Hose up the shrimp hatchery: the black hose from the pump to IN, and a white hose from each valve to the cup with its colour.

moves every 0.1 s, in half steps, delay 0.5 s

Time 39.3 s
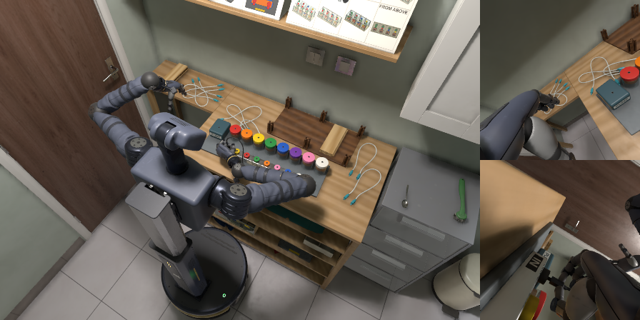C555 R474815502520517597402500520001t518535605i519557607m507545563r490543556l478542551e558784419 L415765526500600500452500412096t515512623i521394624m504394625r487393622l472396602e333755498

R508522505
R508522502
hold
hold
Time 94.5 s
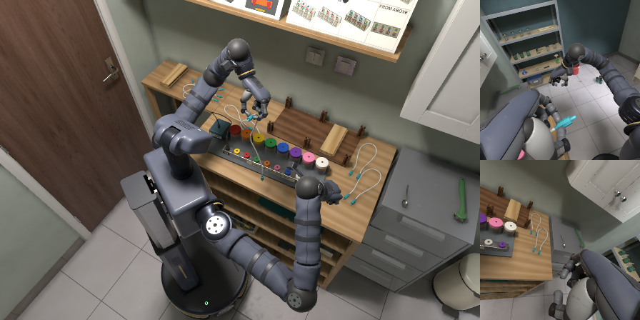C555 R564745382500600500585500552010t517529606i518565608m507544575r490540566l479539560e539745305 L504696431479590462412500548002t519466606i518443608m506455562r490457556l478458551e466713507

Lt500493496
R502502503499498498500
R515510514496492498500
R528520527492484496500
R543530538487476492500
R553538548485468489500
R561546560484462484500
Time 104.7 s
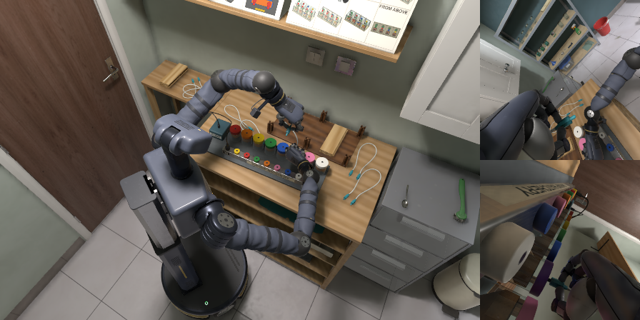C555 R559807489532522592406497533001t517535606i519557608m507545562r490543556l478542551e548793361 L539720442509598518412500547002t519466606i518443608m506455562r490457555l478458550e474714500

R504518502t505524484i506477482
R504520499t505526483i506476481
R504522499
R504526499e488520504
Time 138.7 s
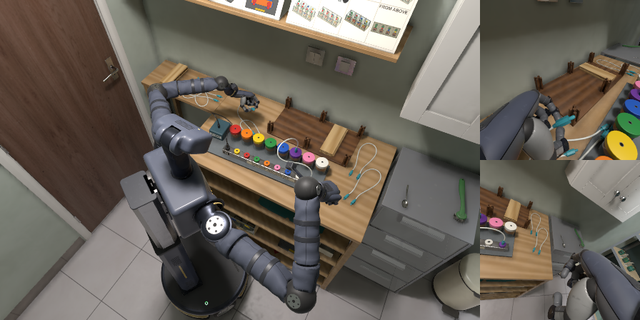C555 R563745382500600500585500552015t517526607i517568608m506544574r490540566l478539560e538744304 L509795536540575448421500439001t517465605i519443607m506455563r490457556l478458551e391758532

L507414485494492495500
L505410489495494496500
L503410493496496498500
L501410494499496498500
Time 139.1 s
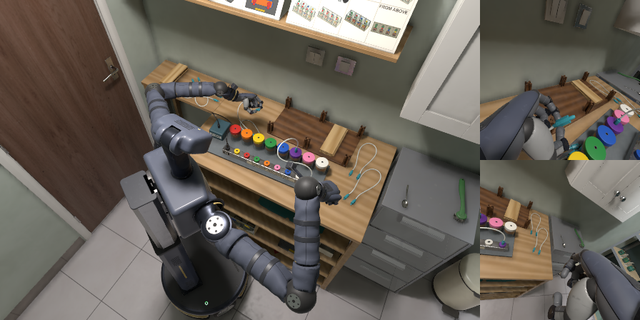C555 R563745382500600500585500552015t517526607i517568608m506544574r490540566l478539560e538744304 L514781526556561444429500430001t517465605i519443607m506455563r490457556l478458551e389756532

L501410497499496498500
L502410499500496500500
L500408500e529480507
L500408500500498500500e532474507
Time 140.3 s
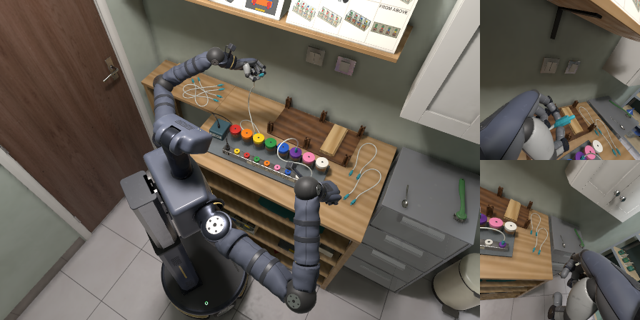C555 R563745382500600500585500552015t517526607i517568608m506544574r490540566l478539560e538744304 L515726523563557447436499423001t517465605i519443607m506455563r490457556l478458551e405745535

L499412498
L499416498
L500428500
L500442500t504484492i503516489
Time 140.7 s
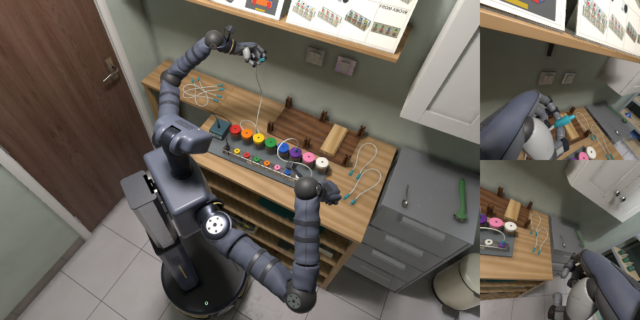C555 R563745382500600500585500552015t517526607i517568608m506544574r490540566l478539560e538744304 L516707523564557448437500422001t517465605i519443607m506455563r490457556l478458551e415737535

L500464500
hold
hold
hold
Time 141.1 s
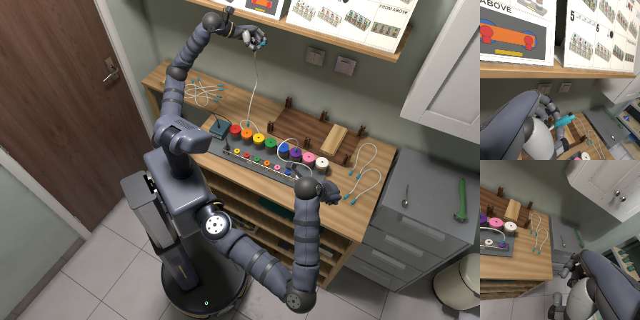C555 R563745382500600500585500552015t517526607i517568608m506544574r490540566l478539560e538744304 L515688523564557448437499422001t517465605i519443607m506455563r490457556l478458551e423726532

L500500500
hold
hold
hold
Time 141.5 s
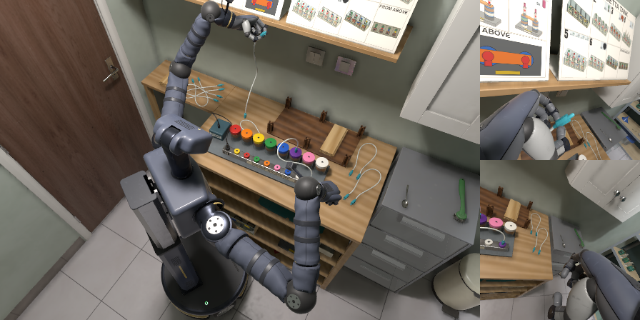C555 R563745382500600500585500552015t517526607i517568608m506544574r490540566l478539560e538744304 L515682523564557448437500422001t519465605i519443607m506455563r490457556l478458551e426723531

hold
hold
hold
hold
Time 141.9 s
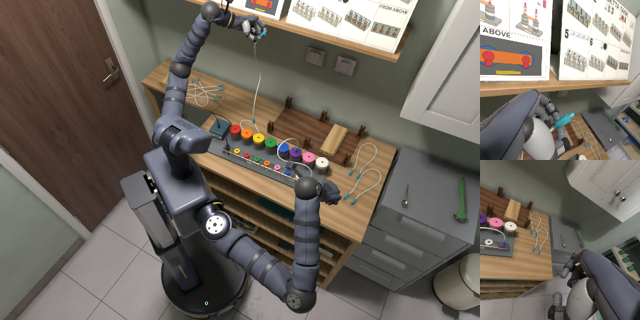C555 R563745382500600500585500552015t517526607i517568608m506544574r490540566l478539560e538744304 L515682523564557448437500422001t519465605i519443607m506455563r490457556l478458551e426723531

hold
hold
hold
hold
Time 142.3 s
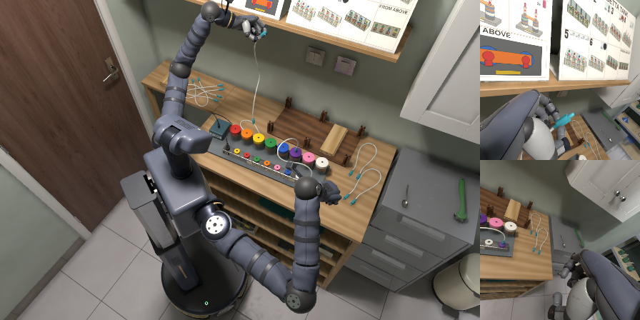C555 R563745382500600500585500552015t517526607i517568608m506544574r490540566l478539560e538744304 L515682523564557448437500422001t519465605i519443607m506455563r490457556l478458551e426723531

hold
hold
hold
hold
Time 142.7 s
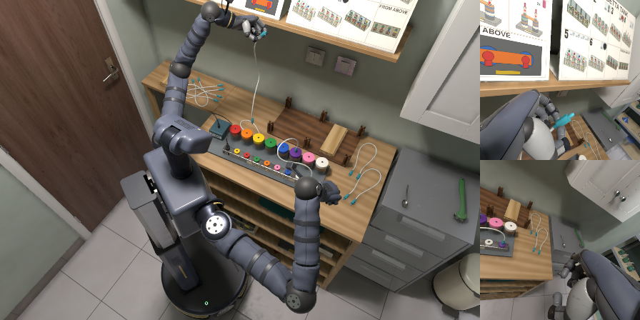C555 R563745382500600500585500552015t517526607i517568608m506544574r490540566l478539560e538744304 L515682523564557448437500422001t519465605i519443607m506455563r490457556l478458551e426723531

hold
Lt501484492
hold
hold
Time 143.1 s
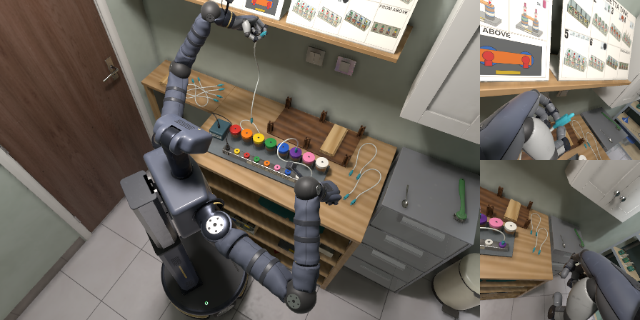C555 R563745382500600500585500552015t517526607i517568608m506544574r490540566l478539560e538744304 L515682523564557448437500422001t519465605i519443607m506455563r490457556l478458551e426723531

hold
hold
hold
hold
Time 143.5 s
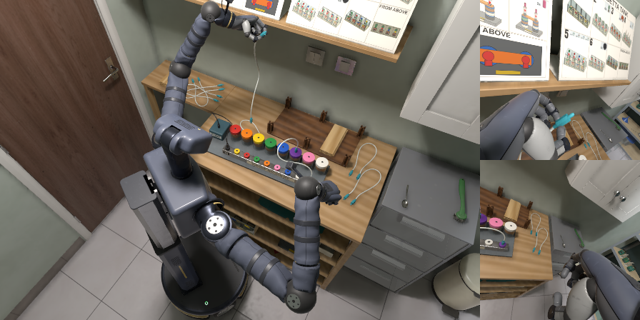C555 R563745382500600500585500552015t517526607i517568608m506544574r490540566l478539560e538744304 L515682523564557448437500422001t518465605i519443607m506455563r490457556l478458551e426723531

hold
hold
hold
hold
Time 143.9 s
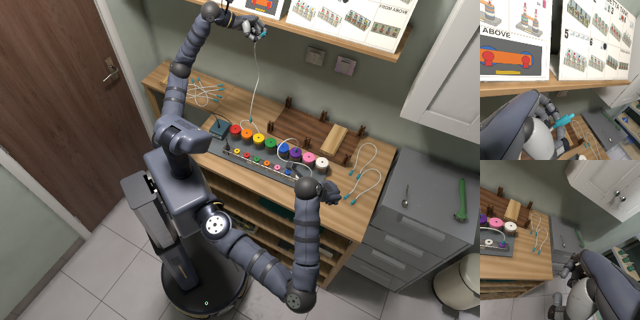C555 R563745382500600500585500552015t517526607i517568608m506544574r490540566l478539560e538744304 L515682523564557448437500422001t518465605i519443607m506455563r490457556l478458551e426723531

hold
hold
hold
hold
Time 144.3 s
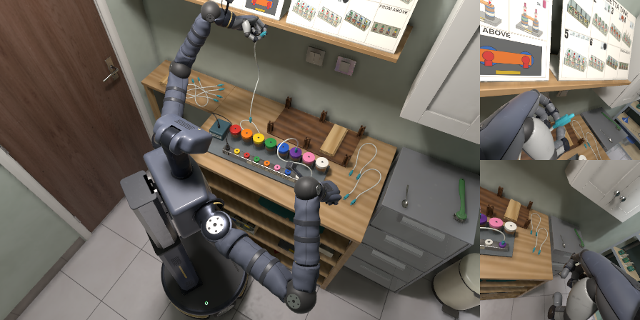C555 R563745382500600500585500552015t517526607i517568608m506544574r490540566l478539560e538744304 L515682523564557448437500422001t518465605i519443607m506455563r490457556l478458551e426723531

hold
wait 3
L496498483502506503500
L489498464505516504500
L486498444507526507500
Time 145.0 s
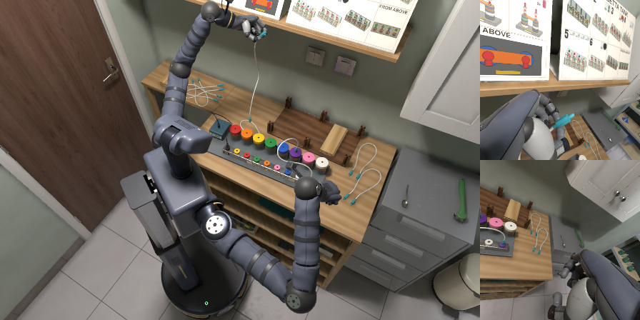C555 R563745382500600500585500552015t517526607i517568608m506544574r490540566l478539560e538744304 L515682523564557448437500422001t518465605i519443607m506455563r490457556l478458551e426723531

L485500433508532509500e510488493
L483498427508534509500e511486492
L480498426510534508500e514486493
L482498425512536506500
L482500425512536506500
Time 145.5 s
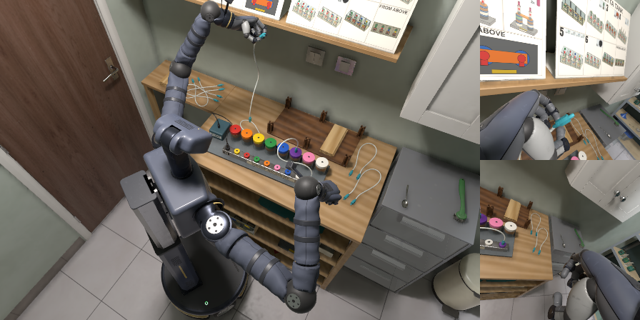C555 R563745382500600500585500552015t517526607i517568608m506544574r490540566l478539560e538744304 L513682516556561444430500429001t518465605i519443607m506455563r490457556l478458551e427723531

L482500425512536506500
L482500425512536506500
L481498423513536505500
L481498423512534504500
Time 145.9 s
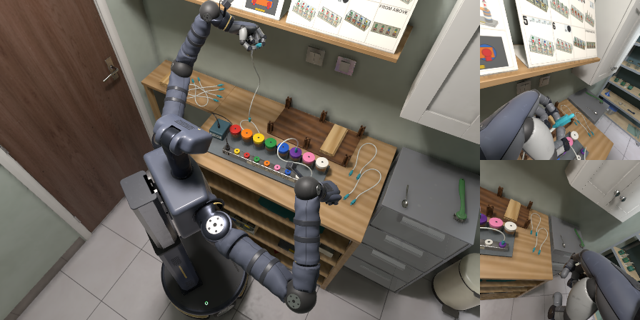C555 R563745382500600500585500552015t517526607i517568608m506544574r490540566l478539560e538744304 L509682500538568437414500449001t518465605i519443607m506455563r490457556l478458551e430720529

L481502423511534502500
L482506425513536501500
L482510425513536501500e527486483
L482512425513534501500
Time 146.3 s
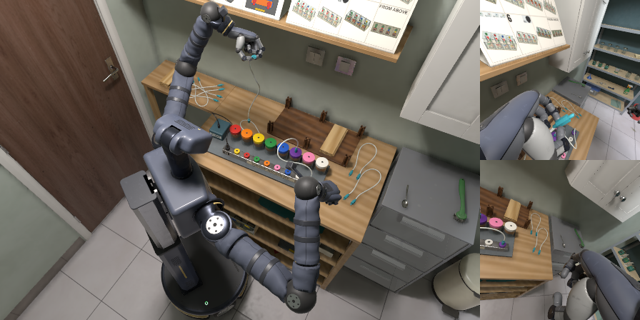C555 R563745382500600500585500552015t517526607i517568608m506544574r490540566l478539560e538744304 L504683484518575436404500473001t518465605i519443607m506455563r490457556l478458551e436717526

L480518426513534501500
L480522426512536499500
L483528427512534496500
L484530428512532496500
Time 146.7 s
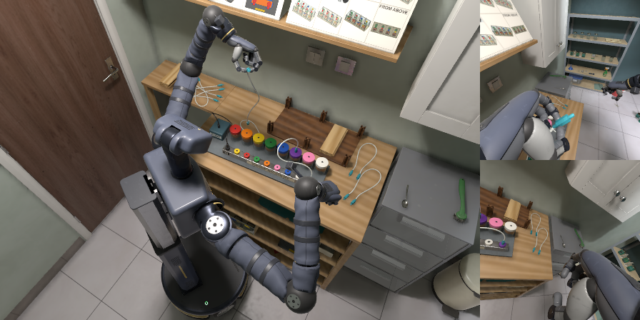C555 R563745382500600500585500552015t517526607i517568608m506544574r490540566l478539560e538744304 L500683470503580440400501496001t518465605i519443607m506455563r490457556l478458551e442714523

L484532431510532498500
L482534435509530496500
L485530447508524497500
L491522462506518498500
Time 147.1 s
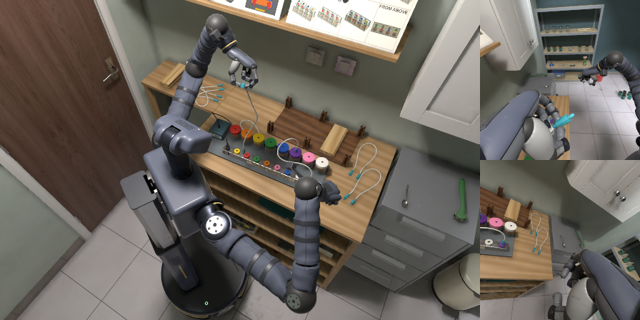C555 R563745382500600500585500552015t517526607i517568608m506544574r490540566l478539560e538744304 L495689452488586451403500524001t518465605i519443607m506455563r490457556l478458551e449713519

L495512482
hold
L498500501
hold
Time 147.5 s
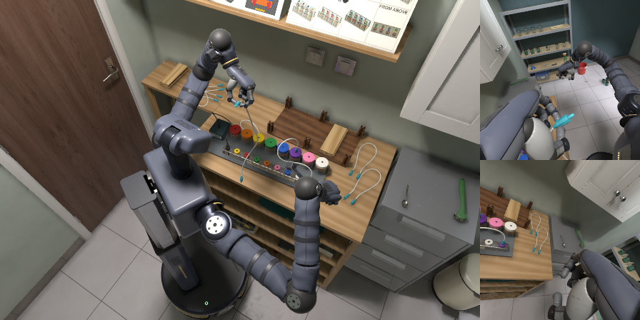C555 R563745382500600500585500552015t517526607i517568608m506544574r490540566l478539560e538744304 L492696439481590461410500544001t518465605i519443607m506455563r490457556l478458551e456714516

hold
hold
hold
hold
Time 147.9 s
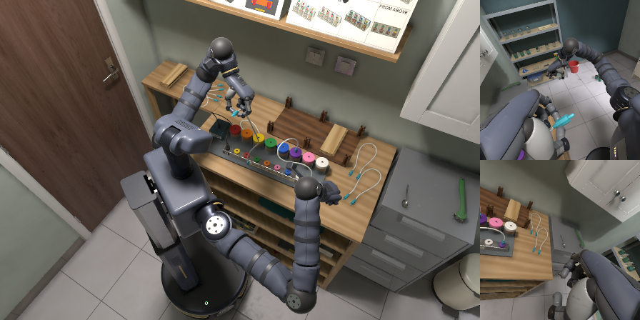C555 R563745382500600500585500552015t517526607i517568608m506544574r490540566l478539560e538744304 L491697437480591463412500547001t518465605i519443607m506455563r490457556l478458551e458714515

hold
hold
hold
hold
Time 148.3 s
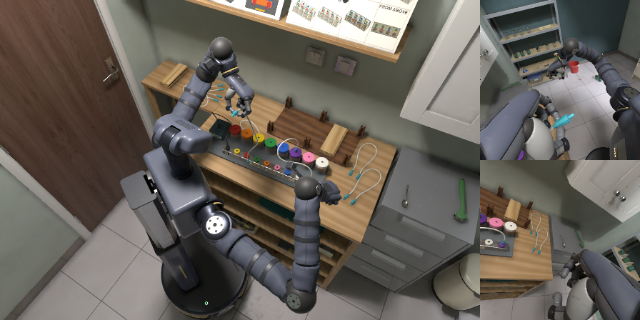C555 R563745382500600500585500552015t517526607i517568608m506544574r490540566l478539560e538744304 L491697437480591463412500547001t518465605i519443607m506455563r490457556l478458551e458714515

hold
hold
hold
hold
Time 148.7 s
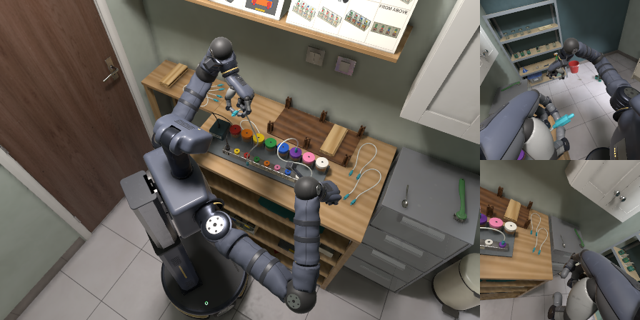C555 R563745382500600500585500552015t517526607i517568608m506544574r490540566l478539560e538744304 L491697437480591463412500547001t518465605i519443607m506455563r490457556l478458551e458714515

hold
Lt501485493i504517489
hold
hold
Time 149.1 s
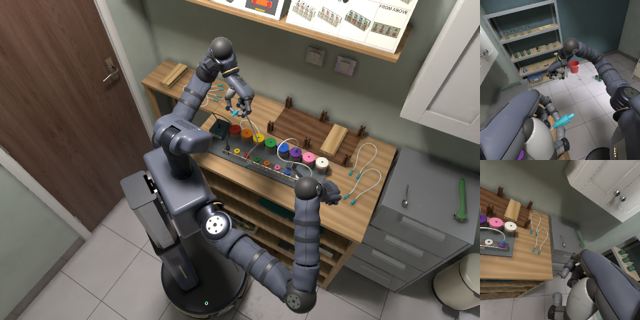C555 R563745382500600500585500552015t517526607i517568608m506544574r490540566l478539560e538744304 L491697437480591463412500547001t518465605i519443607m506455563r490457556l478458551e458714515

hold
hold
hold
hold
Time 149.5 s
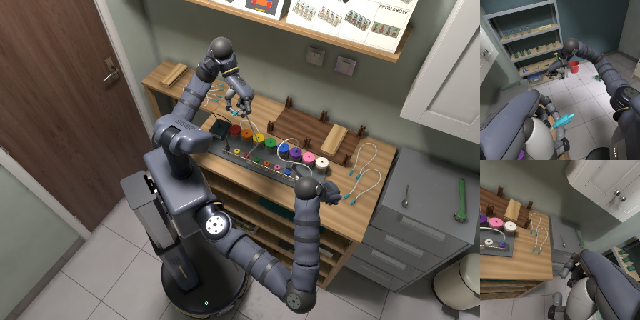C555 R563745382500600500585500552015t517526607i517568608m506544574r490540566l478539560e538744304 L491697437480591463412500547001t518465605i519443607m506455563r490457556l478458551e458714515

hold
hold
hold
hold
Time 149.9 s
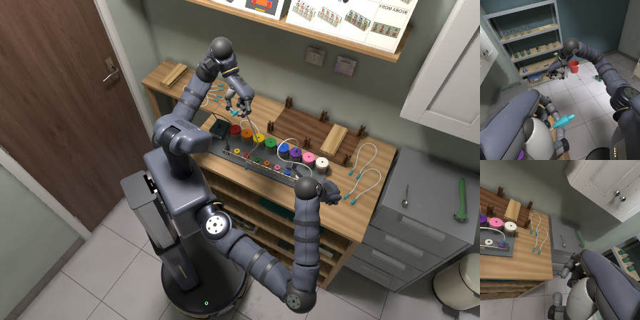C555 R563745382500600500585500552015t517526607i517568608m506544574r490540566l478539560e538744304 L491697437480591463412500547001t517465605i519444607m506455563r490457556l478458551e458714515

hold
hold
hold
hold
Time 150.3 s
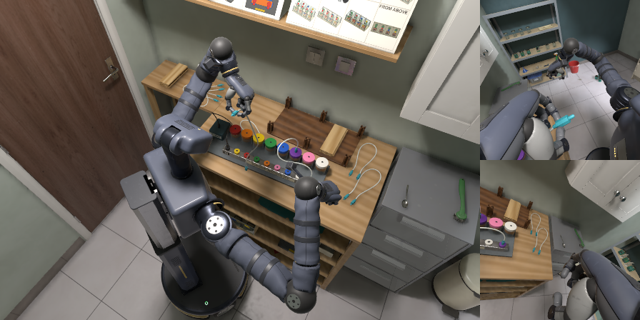C555 R563745382500600500585500552015t517526607i517568608m506544574r490540566l478539560e538744304 L491697437480591463412500547001t517465606i519444607m506455563r490457556l478458551e458714515

hold
hold
hold
hold
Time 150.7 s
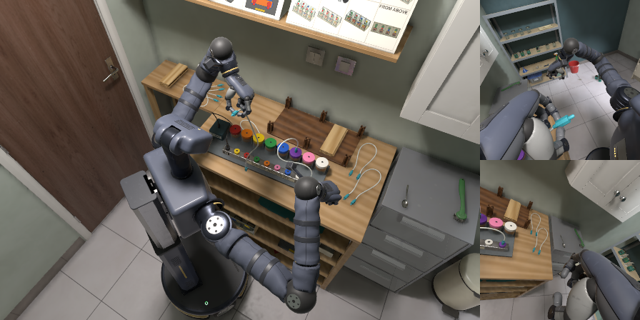C555 R563745382500600500585500552015t517526607i517568608m506544574r490540566l478539560e538744304 L491697437480591463412500547001t517465606i519444607m506455563r490457556l478458551e458714515

hold
hold
hold
hold
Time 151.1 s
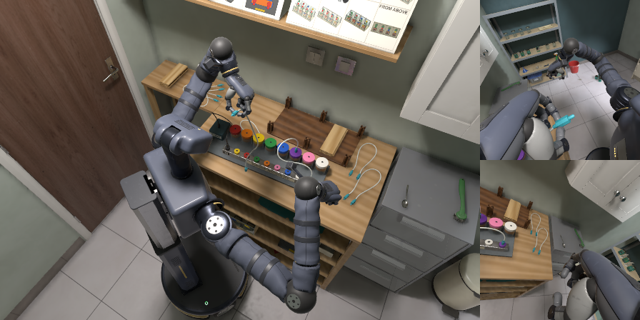C555 R563745382500600500585500552015t517526607i517568608m506544574r490540566l478539560e538744304 L491697437480591463412500547001t517465606i519444607m506455563r490457556l478458551e458714515

hold
hold
hold
hold
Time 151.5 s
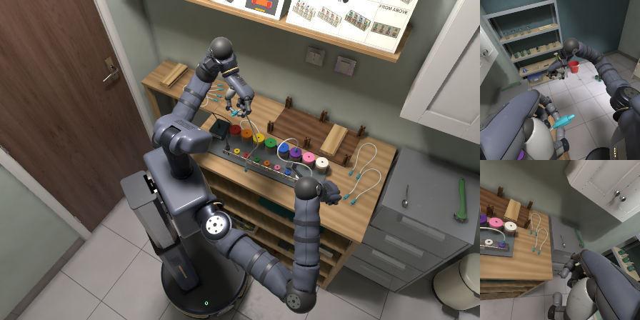C555 R563745382500600500585500552015t517526607i517568608m506544574r490540566l478539560e538744304 L491697437480591463412500547001t517465606i519444607m506455563r490457556l478458551e458714515

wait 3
R506510515497496499500t500503500i500497500
R513522532495490496500t500504498i500496498m500500499r500500499l501500499
R523534550491484494500t500502500i500497500m500499500r500501500l501500500
R529544563490480492500t501504498i501495498m500500499r500500499l500500499
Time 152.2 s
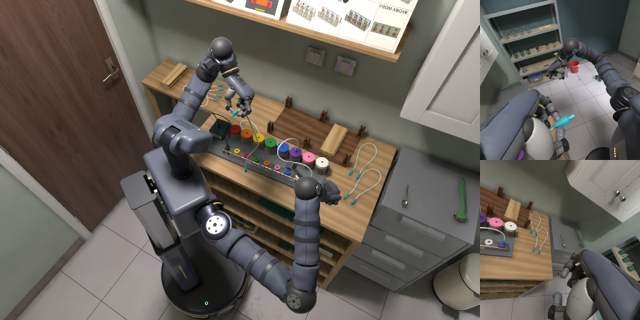C555 R563745382500600500585500552015t517526607i517568608m506544574r490540566l478539560e538744304 L491697437480591463412500547001t517465606i519444607m506455563r490457556l478458551e458714515

R535554578488474489500t500500501i500500501m500500501r500500501l500499500e533504548
R536560587486470487500t500502499i500497499m500501500r500500499l500500499 L500500500e494498502
R535564593486468483500t500498501i500502501m500500501r500500501l500500501
R530568596486464480500
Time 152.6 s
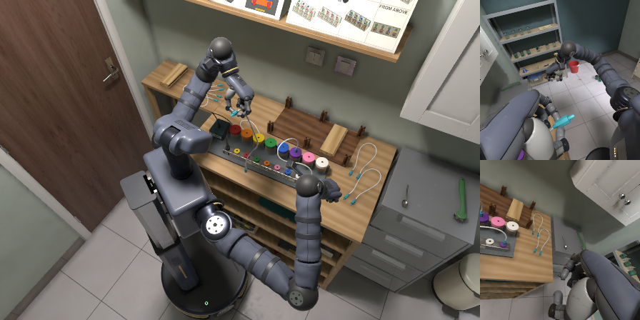C555 R566749388502600497582500558010t517529606i518565607m506543574r490540566l479539559e541745308 L491697437480591463412500547001t517465606i519444607m506455563r490457556l478458551e458714515

R516572596484458477500
R501574592485452474500
R485572584487448470500
R472568575489446466500 Lt503484492
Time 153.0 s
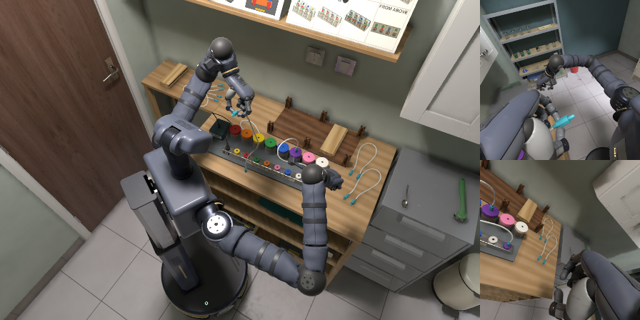C555 R574762405513598488568500573008t517530606i518563607m506544574r490540565l479539559e549746320 L491698437480591463412500547001t517465606i519444607m506455563r490457556l478458551e457714516

R462562568492446467500
R455560561494446467500
R449558553498446465500e501528509
R444556549502446464500
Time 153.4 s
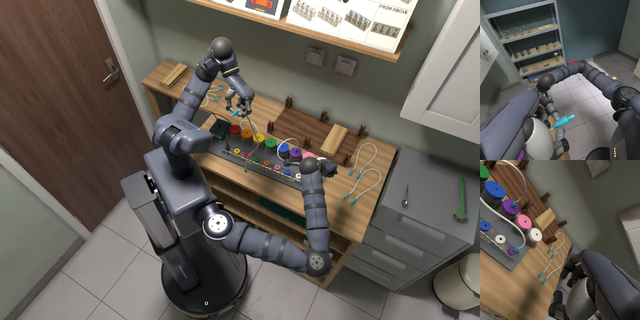C555 R576777425535593484540501592010t518529606i518565608m506543574r490540566l478539560e555752332 L491698437480591463412500547001t517465606i519444607m506455563r490457556l478458551e457714516

R438552543506446467500
R435552540507446468500
R432550535512446468500
R427548531514446468500
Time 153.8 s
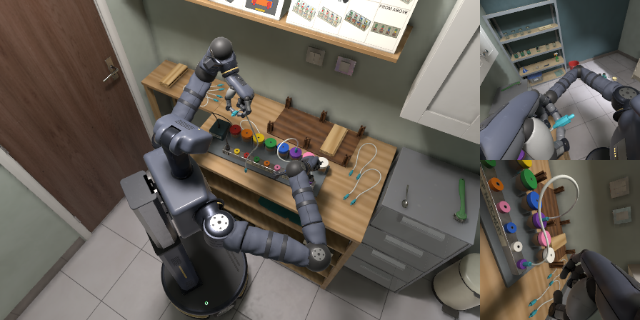C555 R568790438560580499501501600010t518529606i518565608m506543574r490540566l478539560e556758337 L491698437480591463412500547001t518465606i519444607m506455563r490457556l478458551e457714516

R420544522517446471500
R415538515519446472500
R405532503522448475500
R395526493523450477500
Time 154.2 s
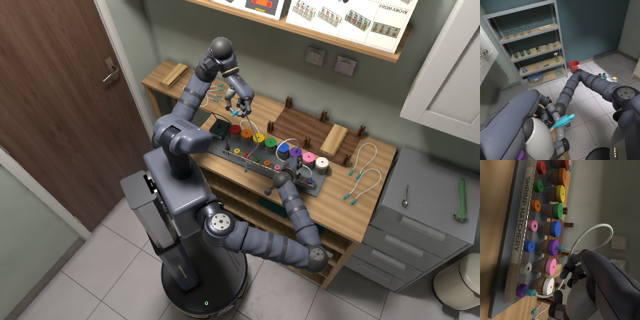C555 R553801450573560534458500591010t518529606i518565608m506543574r490540566l478539560e555767337 L491698437480591463412500547001t518465606i519444607m506455563r490457556l478458551e457714516

R392514478523454481500
R391504466521460485500
R394496459519464489500
R398492459516468491500
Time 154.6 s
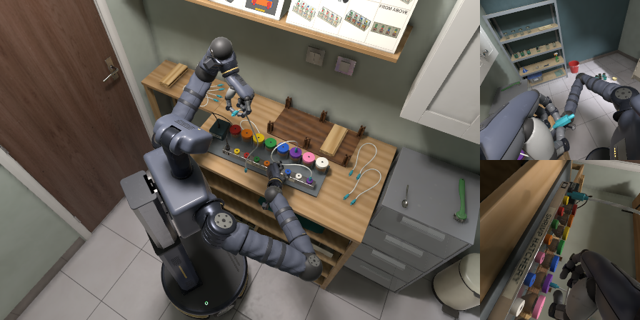C555 R533808453563539568427500568010t518529606i518565608m506543574r490540566l478539560e551778332 L491698437480591463412500547001t518465606i519444607m506455563r490457556l478458551e457714516

R410492468515474494500
R424494485514478495500
R450498505509482496500
R476500522506488498500
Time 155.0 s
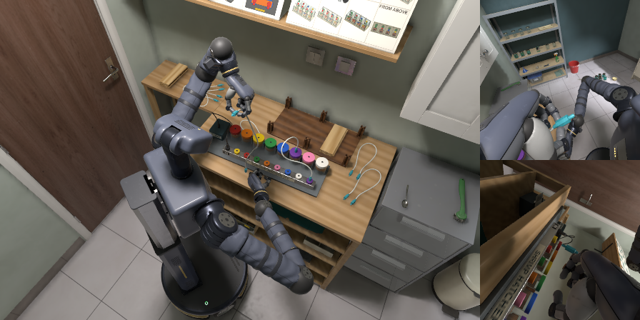C555 R509808447543521588410500544010t518529606i518565608m506543574r490540566l478539560e543786323 L491697437480591463412500547001t518465606i519444607m506455563r490457556l478458551e457714516

R492502520
hold
hold
hold
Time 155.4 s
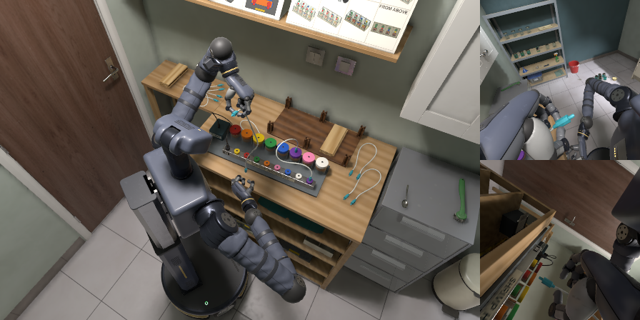C555 R495806445530512595405501530010t518529606i518565608m506543574r490540566l478539560e539792321 L491697437480591463412500547001t518465606i519444607m506455563r490457556l478458551e457714516

hold
hold
hold
hold
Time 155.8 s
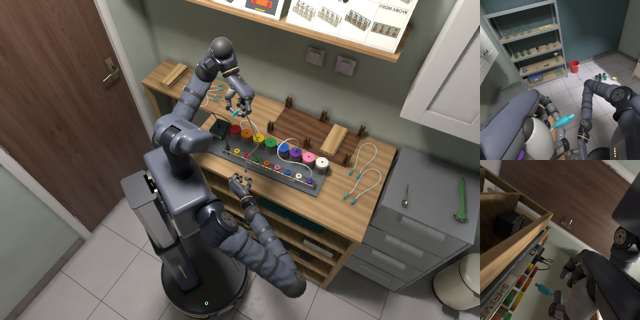C555 R494807447529511595404500529010t518529606i518565608m506543574r490540566l478539560e540793324 L491698437480591463412500547001t518465606i519444607m506455563r490457556l478458551e457714516

hold
hold
hold
hold
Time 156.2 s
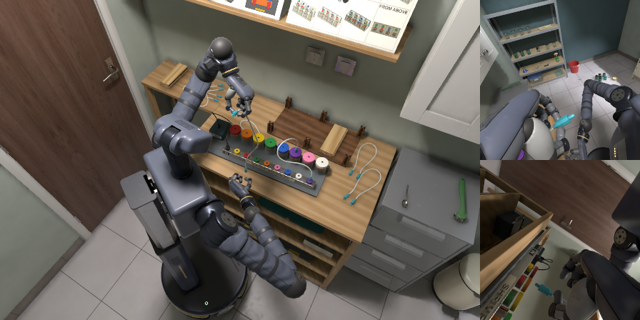C555 R494807447529511595404500529010t518529606i518565608m506543574r490540566l478539560e540793324 L491698437480591463412500547001t518465606i519444607m506455563r490457556l478458551e457714516

R504500512501500502500
R509500523501500504500
R513502532500498507500
R512502535500498507500
R512504535499500506500
R509502530499500503500
R506502523
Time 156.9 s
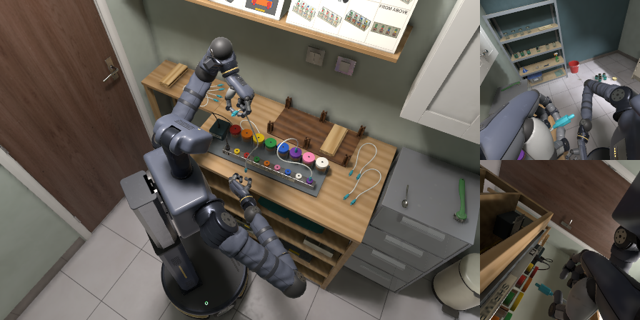C555 R495807449529511595404498529010t518529606i518565608m506543574r490540566l478539560e541794326 L491697437480591463412500547001t518465606i519444607m506455563r490457556l478458551e457714516

R504502517
R504502509
hold
hold
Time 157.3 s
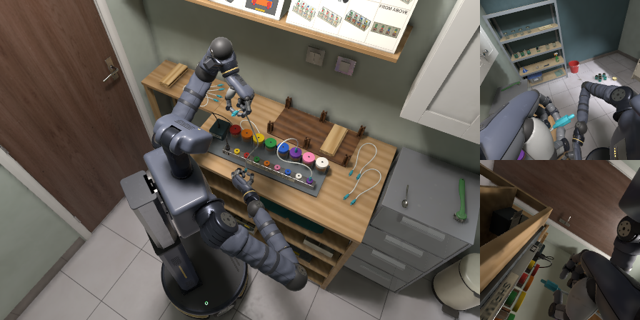C555 R497807456528513595404494529010t518529606i518565608m506543574r490540566l478539560e543795333 L491698437480591463412500547001t518465606i519444607m506455563r490457556l478458551e457714516

hold
R500500500t500505500i500495500
hold
Ri500495500
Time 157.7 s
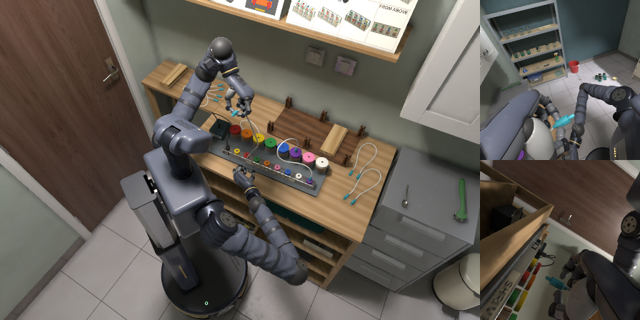C555 R498808459528513595404494528010t518529606i518565608m506543574r490540566l478539560e543795335 L491698437480591463412500547001t518465606i519444607m506455563r490457556l478458551e457714516

R500500500t500502500i501495500
Ri501495500
Rt500500498i500497498r500500499l500500499
Rt501508495i501492494m500500497r500500497l500500497
Rt502515491i503486490l501500497
